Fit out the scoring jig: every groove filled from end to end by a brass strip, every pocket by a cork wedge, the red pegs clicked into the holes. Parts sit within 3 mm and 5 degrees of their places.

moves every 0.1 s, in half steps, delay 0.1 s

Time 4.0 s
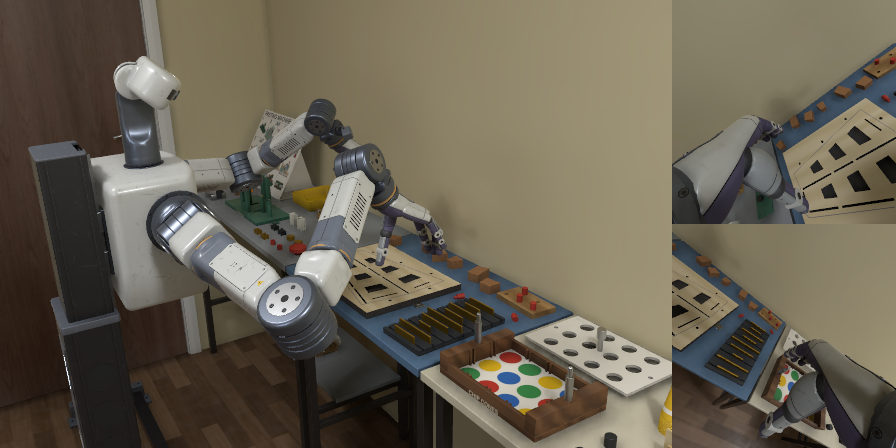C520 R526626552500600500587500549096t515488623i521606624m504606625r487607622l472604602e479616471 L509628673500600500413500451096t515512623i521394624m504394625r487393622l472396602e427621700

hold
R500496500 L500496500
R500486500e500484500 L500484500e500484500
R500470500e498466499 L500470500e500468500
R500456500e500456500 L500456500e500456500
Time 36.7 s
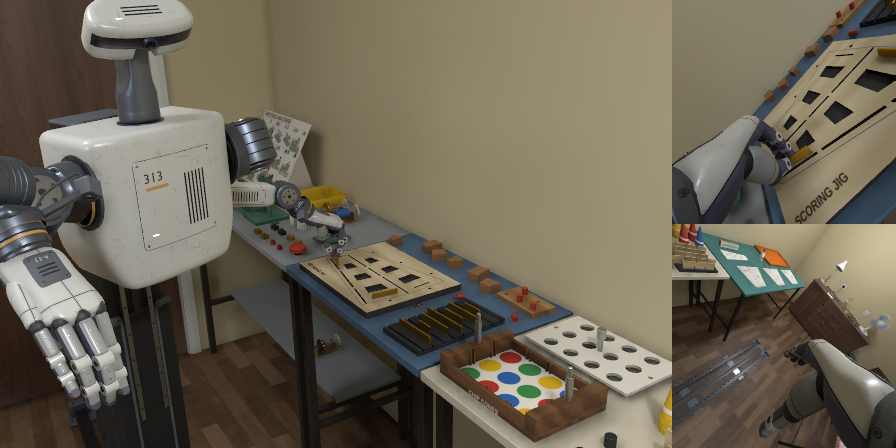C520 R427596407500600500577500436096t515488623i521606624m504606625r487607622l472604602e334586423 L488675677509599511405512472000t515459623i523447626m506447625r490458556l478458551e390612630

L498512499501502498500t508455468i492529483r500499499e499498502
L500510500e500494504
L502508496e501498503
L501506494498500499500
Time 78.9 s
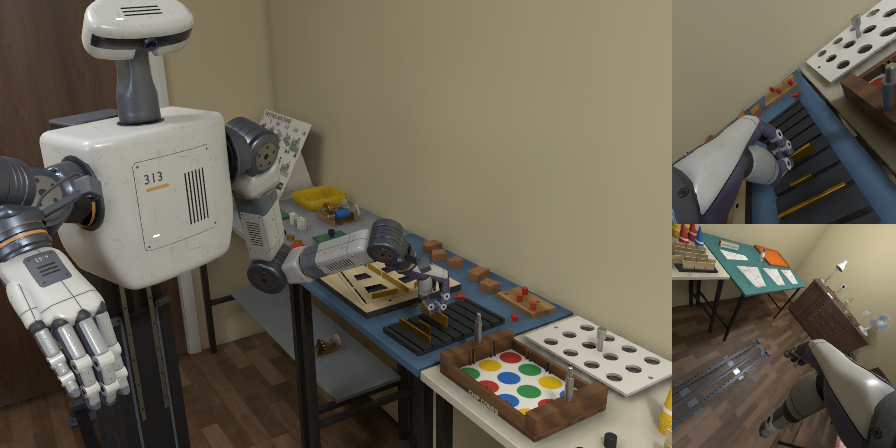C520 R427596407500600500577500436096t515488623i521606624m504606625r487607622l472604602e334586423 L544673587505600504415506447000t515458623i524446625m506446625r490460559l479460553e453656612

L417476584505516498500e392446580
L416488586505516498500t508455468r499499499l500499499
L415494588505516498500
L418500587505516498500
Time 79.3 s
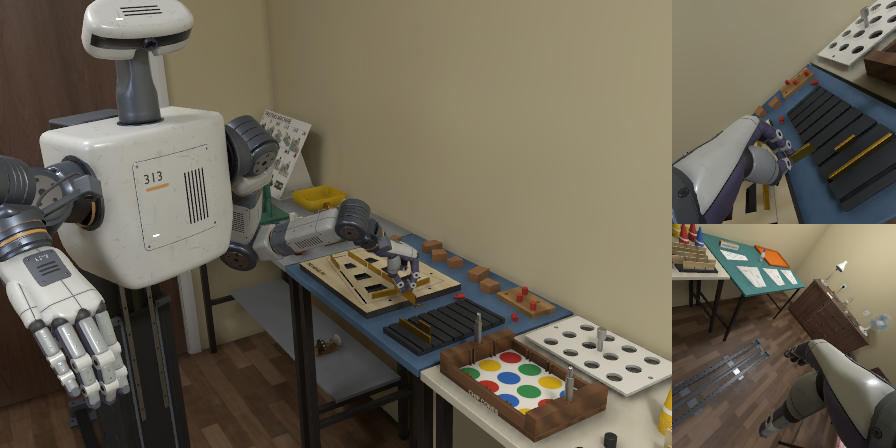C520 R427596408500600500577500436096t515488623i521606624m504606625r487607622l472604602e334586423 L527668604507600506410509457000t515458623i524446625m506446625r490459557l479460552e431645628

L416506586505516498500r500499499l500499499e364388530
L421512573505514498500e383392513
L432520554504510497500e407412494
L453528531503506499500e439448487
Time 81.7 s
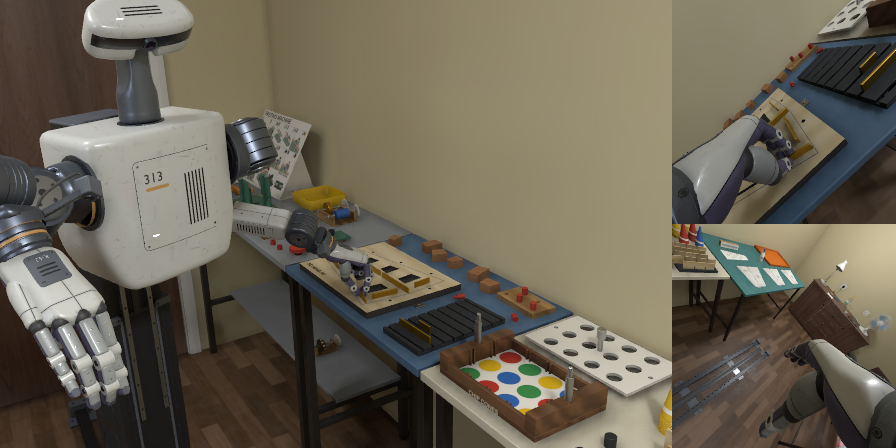C520 R427596407500600500577500436096t515488623i521606624m504606625r487607622l472604602e334586423 L504680626513599504405514471000t515458623i524446625m506446625r490457556l478458551e394618630

Lt503475488i496514494m499513493
Lt499500500i500501500m500501500
Lt500502500i500498500m499498500
Lt500504500i501496500m499496500
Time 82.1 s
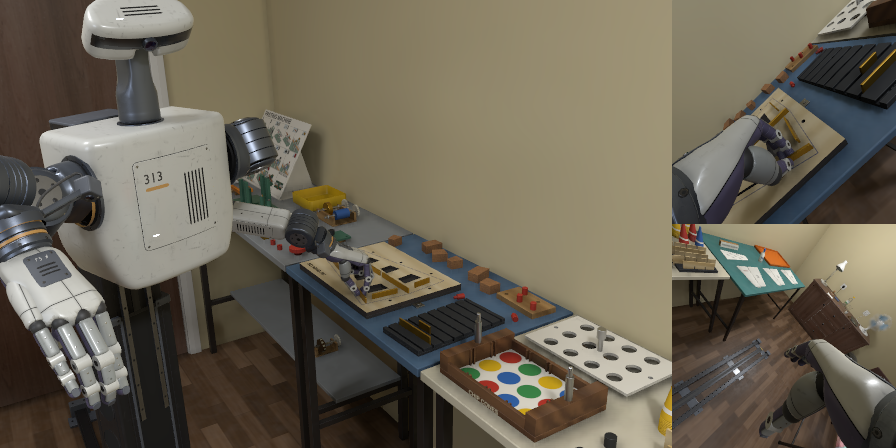C520 R427596407500600500577500436096t515488623i521606624m504606625r487607622l472604602e334586423 L504680626513599504405514471000t515460623i524445625m508445625r490457556l478458551e394618630

Lt500505500i500495499m499495499r500501502l500501501
Lt500507501i500495500m500495500r500503503l501502505
Lt500507501i500497500m500497500r500502506l500501504
Lt500507502r500501504l501502504
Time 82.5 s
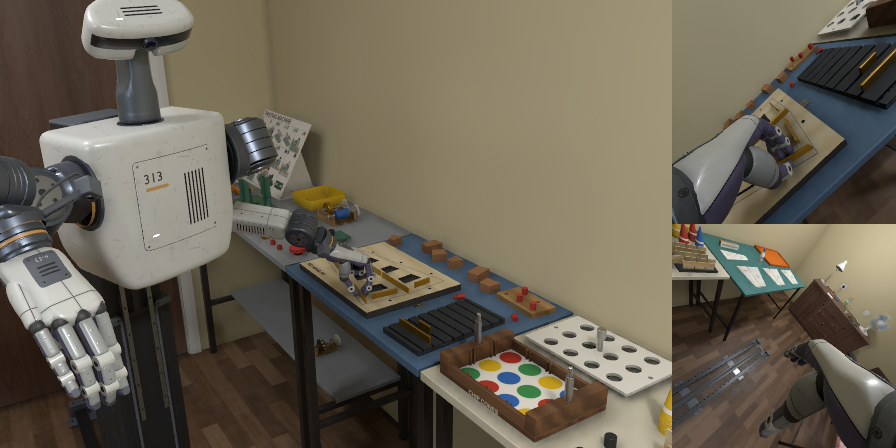C520 R427596407500600500577500436096t515488623i521606624m504606625r487607622l472604602e334586423 L504680626513599504405514471008t515463623i524440625m506440625r490459558l478460553e394618630

Lt500507501l500501504
Lt501507501r500500502l501501504
L497498501t501506501r500500502l500499503
L497490501t500506502r500500502l501500502
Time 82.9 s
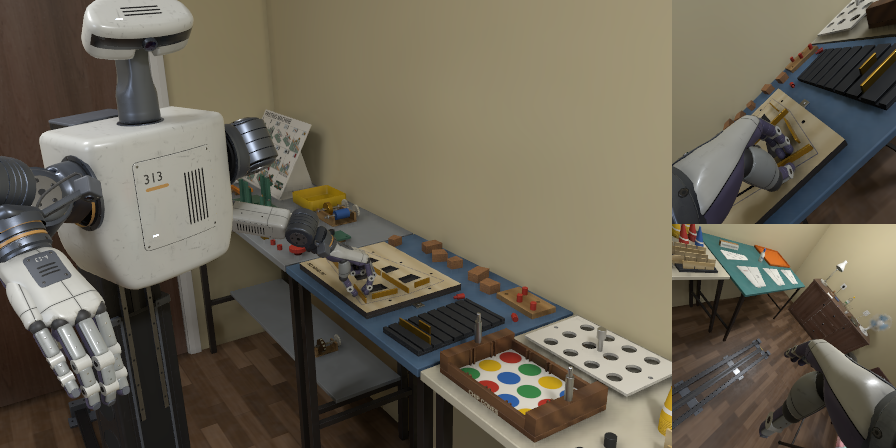C520 R427596407500600500577500436096t515488623i521606624m504606625r487607622l472604602e334586423 L504680626513599504405514471013t515467623i524439625m507439625r490460562l479461558e394618630

L505474498r500500502
L520454493498498499500t500498500r500500502
L543452471499494502500t500495499r500500502
L572462439500488504500e593588510
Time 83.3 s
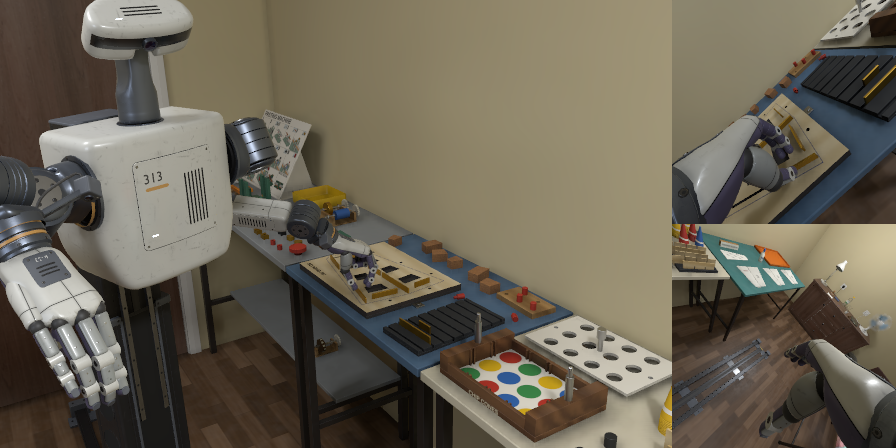C520 R427596407500600500577500436096t515488623i521606624m504606625r487607622l472604602e334586423 L506673625513599503406514470017t515471625i524439625m507439625r490460565l479461560e395617632

L591476411499484506500e632618500
L589486396497484505500e653616484
L580494393499484506500e652602461
L574500395500482504500e648590438
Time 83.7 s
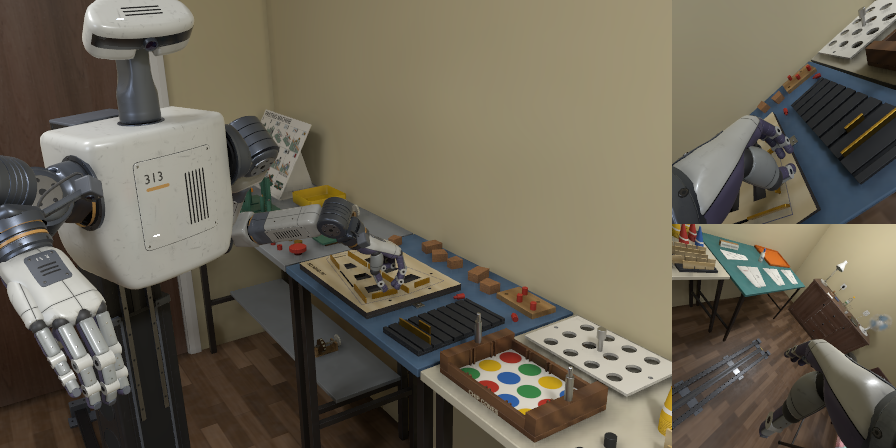C520 R427596408500600500577500436096t515488623i521606624m504606625r487607622l472604602e334586423 L524669605509600503409510459013t515467624i524439625m507439625r490460566l479461560e420638632

L566506406500484504500
L551514425498488504500
L533522449498492504500
L515532472
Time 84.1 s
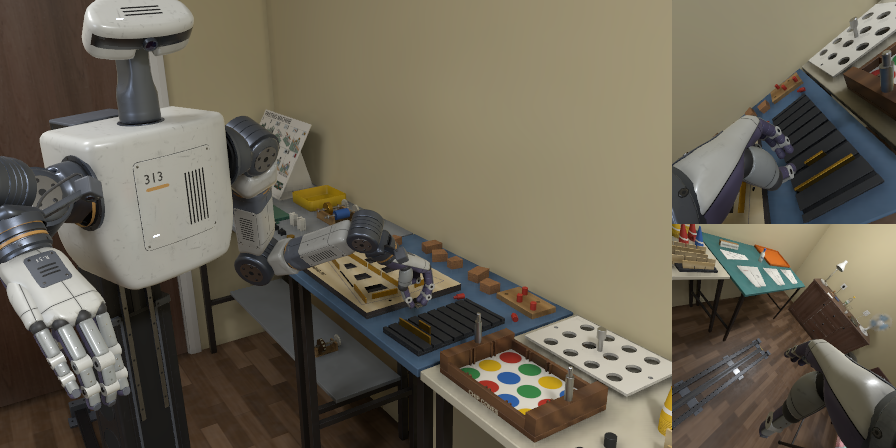C520 R427596407500600500577500436096t515488623i521606624m504606625r487607622l472604602e334586423 L536671587506600504414507450013t515467624i524439625m507439625r490460566l479461560e445653618

L506528489
hold
hold
hold
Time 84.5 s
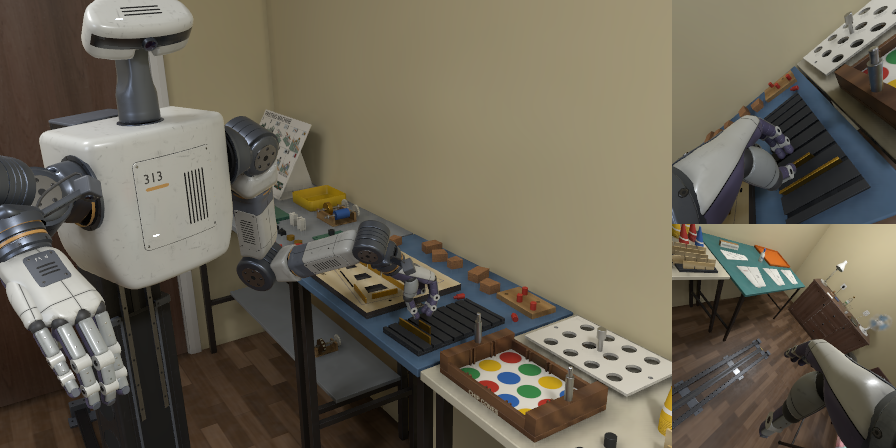C520 R427596408500600500577500436096t515488623i521606624m504606625r487607622l472604602e334586423 L537675585505600503414506449013t515467624i524439625m507439625r490460566l479461560e447655614

L500508496500498500500
L502516492
L506520489
L508518490
